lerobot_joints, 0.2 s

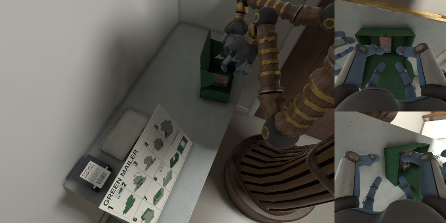R joints -11 29 -4 55 36 -102 -71, 604 45 86, -42 46 -78, 14 89 44, 87, tips 0 -54 179, 54 0 179, 0 53 179, -54 0 179. L joints -61 -11 34 124 -7 -109 23, 473 158 178, 18 17 -97, -98 4 -17, 55, tips 0 38 179, 38 0 178, 0 -37 178, -37 0 179. Torso joints 609. Base. Camera -21 723 972, 47 -19 -86, -48 -88 -7
{"right_j1.pos": -11.4, "right_j2.pos": 29.0, "right_j3.pos": -4.4, "right_j4.pos": 55.0, "right_j5.pos": 36.2, "right_j6.pos": -101.7, "right_j7.pos": -71.3, "right_grip.pos": 45, "right_thumb_x.pos": 0.0, "right_thumb_y.pos": -53.7, "right_thumb_z.pos": 178.7, "right_index_x.pos": 53.8, "right_index_y.pos": 0.0, "right_index_z.pos": 178.9, "right_middle_x.pos": 0.1, "right_middle_y.pos": 53.4, "right_middle_z.pos": 179.2, "right_ring_x.pos": -53.8, "right_ring_y.pos": 0.1, "right_ring_z.pos": 178.9, "left_j1.pos": -60.6, "left_j2.pos": -11.3, "left_j3.pos": 34.4, "left_j4.pos": 123.8, "left_j5.pos": -7.4, "left_j6.pos": -109.2, "left_j7.pos": 22.6, "left_grip.pos": 28, "left_thumb_x.pos": 0.0, "left_thumb_y.pos": 38.0, "left_thumb_z.pos": 179.0, "left_index_x.pos": 37.7, "left_index_y.pos": -0.3, "left_index_z.pos": 178.5, "left_middle_x.pos": -0.2, "left_middle_y.pos": -37.0, "left_middle_z.pos": 178.4, "left_ring_x.pos": -37.1, "left_ring_y.pos": 0.2, "left_ring_z.pos": 178.6, "t1.pos": 608.6, "forward.pos": 0.0, "left.pos": 0.0, "turn_left.pos": 0.0}

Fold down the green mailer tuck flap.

{"right_j1.pos": -11.0, "right_j2.pos": 29.2, "right_j3.pos": -4.4, "right_j4.pos": 54.6, "right_j5.pos": 36.1, "right_j6.pos": -101.8, "right_j7.pos": -71.8, "right_grip.pos": 45, "right_thumb_x.pos": 0.0, "right_thumb_y.pos": -53.9, "right_thumb_z.pos": 178.8, "right_index_x.pos": 53.9, "right_index_y.pos": 0.2, "right_index_z.pos": 178.9, "right_middle_x.pos": 0.2, "right_middle_y.pos": 53.8, "right_middle_z.pos": 179.3, "right_ring_x.pos": -53.1, "right_ring_y.pos": 0.3, "right_ring_z.pos": 179.0, "left_j1.pos": -60.7, "left_j2.pos": -10.7, "left_j3.pos": 34.5, "left_j4.pos": 123.4, "left_j5.pos": -7.7, "left_j6.pos": -109.3, "left_j7.pos": 21.9, "left_grip.pos": 29, "left_thumb_x.pos": 0.0, "left_thumb_y.pos": 38.2, "left_thumb_z.pos": 178.5, "left_index_x.pos": 38.1, "left_index_y.pos": -0.3, "left_index_z.pos": 178.6, "left_middle_x.pos": -0.2, "left_middle_y.pos": -37.4, "left_middle_z.pos": 178.6, "left_ring_x.pos": -37.5, "left_ring_y.pos": 0.2, "left_ring_z.pos": 178.7, "t1.pos": 608.6, "forward.pos": -1.6, "left.pos": 0.0, "turn_left.pos": 0.3}
